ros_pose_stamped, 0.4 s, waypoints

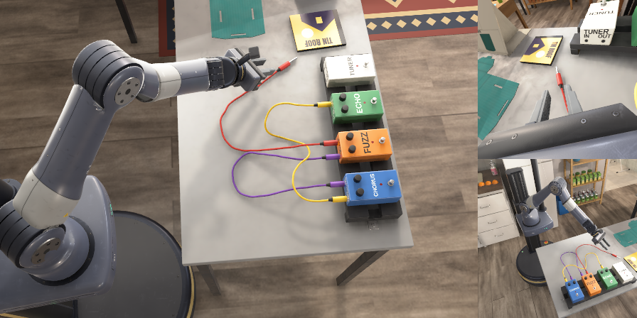R 627 395 62, 71 36 -61, 45 -89 -1, 28. Base. Camera 447 -308 1162, 5 38 -92, 98 -18 -2
pose: {position: {x: 0.6268, y: 0.3952, z: 0.0618}, orientation: {x: -0.873, y: -0.204, z: -0.430, w: 0.107}}
gripper: {position: 0.0283}
base: {forward: 0.0000, left: 0.0000, turn_left: 0.000}

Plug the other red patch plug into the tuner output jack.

pose: {position: {x: 0.6688, y: 0.4123, z: 0.0344}, orientation: {x: -0.871, y: -0.205, z: -0.431, w: 0.113}}
base: {forward: 0.0002, left: 0.0001, turn_left: 0.000}
